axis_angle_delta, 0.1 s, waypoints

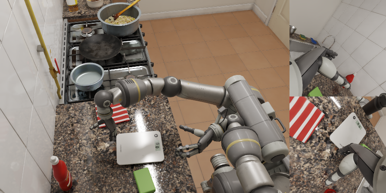R 852 -184 1033, 63 9 -77, -77 17 -61, 81, tips 13 -10 103, 18 89 104, 3 90 105, -11 90 102, -24 88 86. L 569 44 1254, 92 -39 -11, -39 -92 -4, 81, tips 13 10 103, 18 -89 104, 3 -90 105, -11 -90 102, -24 -88 86. Camera 768 501 2011, -11 -66 -75, -98 17 -1

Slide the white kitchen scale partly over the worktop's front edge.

right position: 1.5 1.8 -3.0; rotation: -0.99 0.11 0.00 9.6
left position: 0.0 0.0 0.0
